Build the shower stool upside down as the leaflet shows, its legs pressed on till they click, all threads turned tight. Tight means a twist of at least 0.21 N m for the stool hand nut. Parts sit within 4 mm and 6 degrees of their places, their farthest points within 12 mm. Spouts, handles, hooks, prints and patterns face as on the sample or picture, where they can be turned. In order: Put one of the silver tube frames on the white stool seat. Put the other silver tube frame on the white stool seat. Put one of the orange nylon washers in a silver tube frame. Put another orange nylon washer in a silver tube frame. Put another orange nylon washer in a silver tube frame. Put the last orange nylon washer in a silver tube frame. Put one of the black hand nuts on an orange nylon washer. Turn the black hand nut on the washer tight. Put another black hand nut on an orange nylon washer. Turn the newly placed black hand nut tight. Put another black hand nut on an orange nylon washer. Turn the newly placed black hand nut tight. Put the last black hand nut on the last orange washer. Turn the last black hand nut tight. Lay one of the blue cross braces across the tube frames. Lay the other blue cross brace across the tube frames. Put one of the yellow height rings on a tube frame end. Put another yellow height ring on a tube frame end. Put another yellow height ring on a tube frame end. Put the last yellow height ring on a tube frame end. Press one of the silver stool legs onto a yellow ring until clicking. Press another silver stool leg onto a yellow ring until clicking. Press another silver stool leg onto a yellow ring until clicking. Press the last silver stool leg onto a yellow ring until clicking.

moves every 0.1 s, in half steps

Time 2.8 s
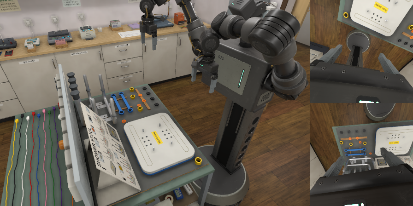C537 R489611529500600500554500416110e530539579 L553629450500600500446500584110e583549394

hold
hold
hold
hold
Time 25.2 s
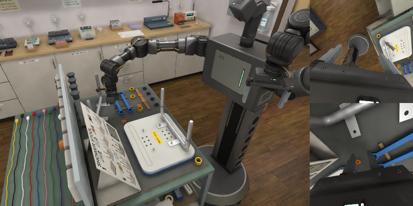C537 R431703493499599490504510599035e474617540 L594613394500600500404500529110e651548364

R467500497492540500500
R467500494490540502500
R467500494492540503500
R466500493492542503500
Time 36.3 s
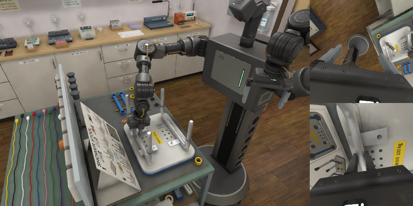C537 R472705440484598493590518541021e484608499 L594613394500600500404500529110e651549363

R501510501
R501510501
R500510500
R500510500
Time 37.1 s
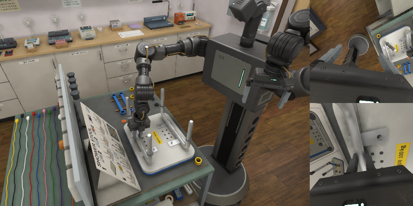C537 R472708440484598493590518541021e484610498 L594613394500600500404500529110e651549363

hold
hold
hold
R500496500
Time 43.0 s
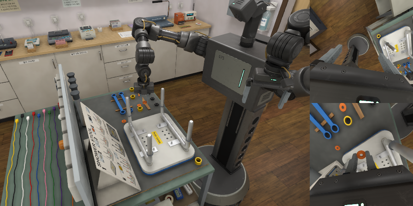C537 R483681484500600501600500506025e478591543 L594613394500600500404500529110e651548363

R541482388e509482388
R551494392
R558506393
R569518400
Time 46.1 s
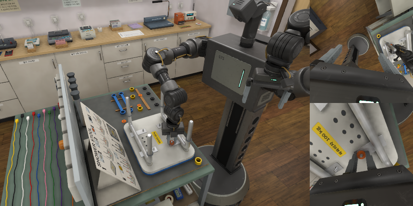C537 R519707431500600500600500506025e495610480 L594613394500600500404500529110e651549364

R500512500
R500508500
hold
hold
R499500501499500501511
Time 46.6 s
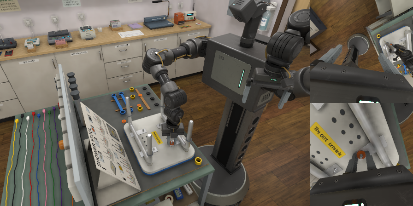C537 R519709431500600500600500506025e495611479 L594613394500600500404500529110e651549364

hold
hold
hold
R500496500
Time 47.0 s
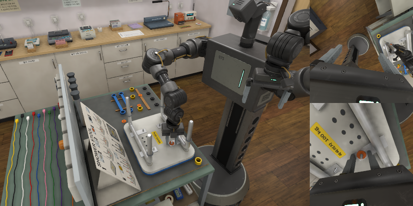C537 R519709431500600500600500506036e495611480 L594613394500600500404500529110e651549364

R501476501
R499454504500498500505
R481444523500494500500
R462448547500488500500
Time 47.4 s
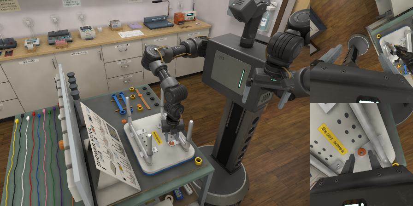C537 R518702432500600499600501508041e494606482 L594613394500600500404500529110e651549364

R442458571501486499500e456454577
R431466586501484499500
R425474592500482500500
R427478593500482500500
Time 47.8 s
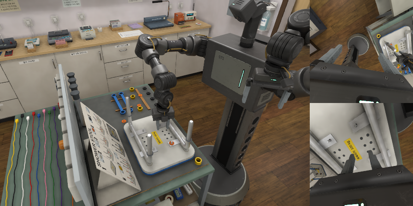C537 R505695448500600500598500519041e485599499 L594613394500600500404500529110e651549364

R426480595500482500500
R427484596500484500500
R430488599500484500500e477482607
R436490601501484501500
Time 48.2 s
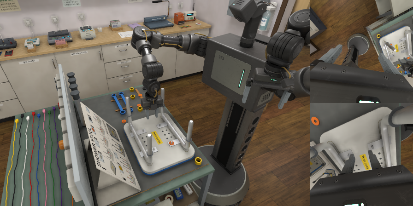C537 R491691467500600499595500530041e478596521 L594613394500600500404500529110e651549363

R441492604501482501500
R446496608500484500500
R452500611500490500500
R457504613e507500610
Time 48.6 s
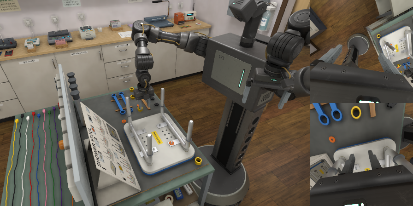C537 R480690488500600499592501540041e477595544 L594613394500600500404500529110e651549363

R465506617503498500500
R470508617
R477512618
R482514620
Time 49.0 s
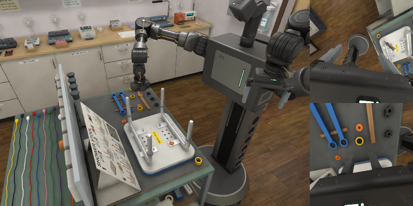C537 R474692511500600500591500541041e480597566 L594613394500600500404500529110e651548363

R487518619500500500500
R489522618e545526610
R489524618e550528604
R490528614
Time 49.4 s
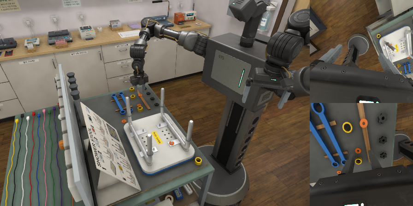C537 R471696535500600499591500541041e489603588 L594613394500600500404500529110e651548363

R491536606
R492544591e543546565
R494548557e525540537
R497548527e508530512
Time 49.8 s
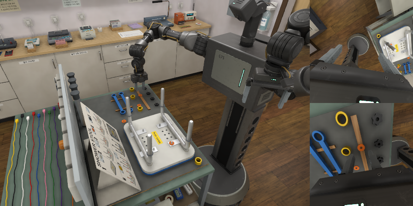C537 R470704553500600499591500541041e498611601 L594613394500600500404500529110e651548363

R499532504
hold
hold
hold
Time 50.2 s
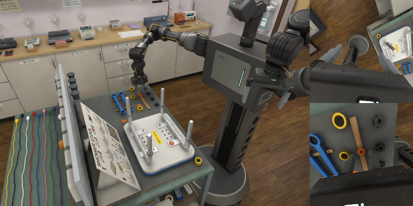C537 R470708553500600500591500541041e497613601 L594613394500600500404500529110e651548363

hold
R500514497
R498528493
R498536496e493518490 Le500500500
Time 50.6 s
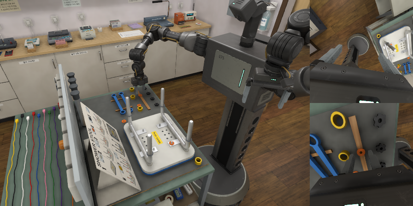C537 R470711553500600500591500541041e496613599 L594613394500600500404500529110e651548363

R499532499
R500520500
hold
hold
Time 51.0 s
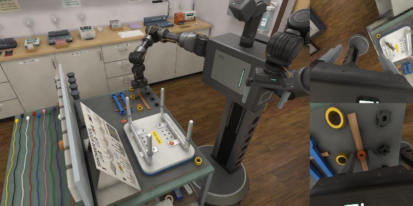C537 R470715553500600500591500541041e496616598 L594613394500600500404500529110e651548363

R503500500500500500460
hold
R500500500
hold
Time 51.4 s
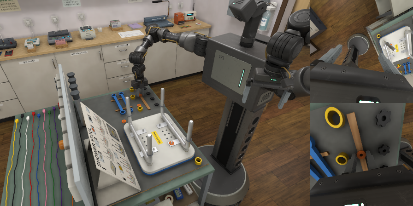C537 R470715553500600500591500541027e496616599 L594613394500600500404500529110e651548363

hold
hold
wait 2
R501478499
R503456491
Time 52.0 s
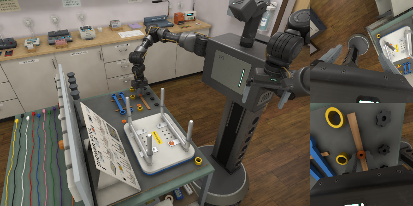C537 R470714552500600500591500541026e496616599 L594613394500600500404500529110e651548363

R506442464500496500500
R512446432500492500500
R515450402500490500500
R516458389500490500500
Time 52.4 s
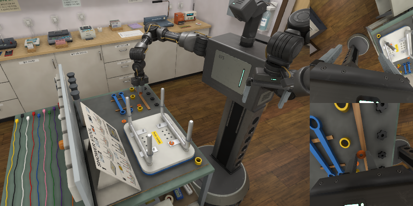C537 R472703541499600500590501545026e492612593 L594613394500600500404500529110e651548363

R519462383500490500500e447468407
R520464382500488500500e450466398
R520466382500488500500e455462390
R520470382499490499500e463458387
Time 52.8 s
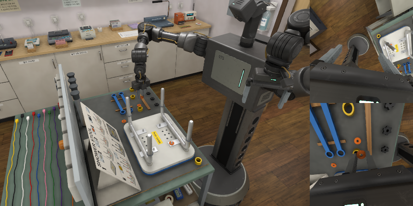C537 R475696518499600500586501551026e482605574 L594613394500600500404500529110e651549364

R520470379499490499500e470458382
R520472382500490500500e477464381
R523472382500488500500
R526474382500488500500
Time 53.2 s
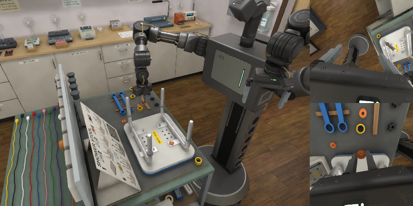C537 R479690494499600500582500557026e477598550 L594613394500600500404500529110e651548363

R531476381500490500500
R537480384499490499500
R547486394499490499500e512486393
R559496410500490500500
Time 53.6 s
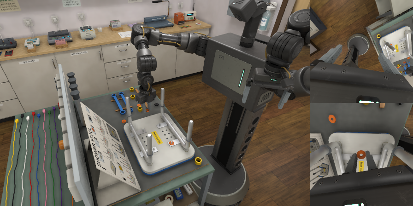C537 R486687472500600500578500563026e477595528 L594613394500600500404500529110e651548363

R572514444499490501500
R580534479499490501500
R571554503499492499500
R551562510499492499500
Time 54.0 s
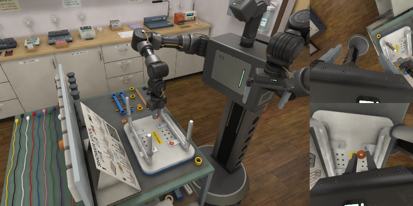C537 R501692465499600500574501568026e479599516 L594613394500600500404500529110e651548363

R527554506
R511540502
R501528501
R500522500
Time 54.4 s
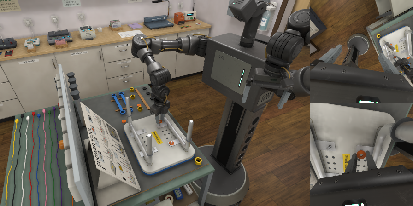C537 R504701465500600499572500569026e478606514 L594613394500600500404500529110e651548363

R500514500
R500508500
hold
hold
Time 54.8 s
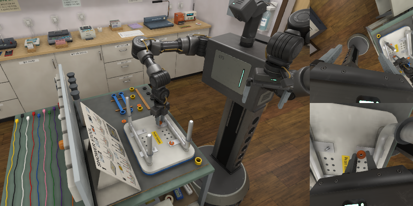C537 R504703465500600499572501569026e478608514 L594613394500600500404500529110e651548363

hold
R500500500
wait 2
R500502500
R500506500
R500508500
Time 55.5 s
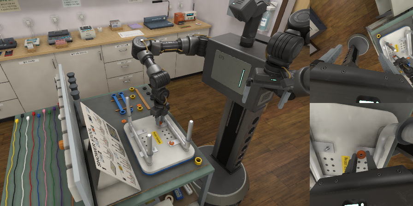C537 R504704465500600499572501569026e478608514 L594613394500600500404500529110e651548363

R500510500
R500510500
R501510501e501500496
R501510501
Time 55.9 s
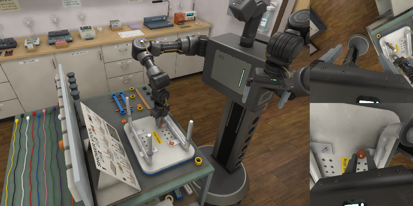C537 R504706465500600499572501569026e478609513 L594613394500600500404500529110e651548363

R500510500
R500512500
R500510500
R500508500
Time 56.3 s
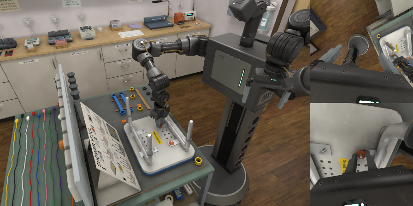C537 R504708465500600499572501569026e478610513 L594613394500600500404500529110e651548363

R500504500
hold
hold
R500500500500500500510
hold
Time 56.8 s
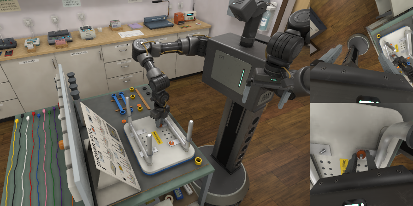C537 R504709465500600499572501569026e478611512 L594613394500600500404500529110e651548363

hold
hold
R500494500
R500474500
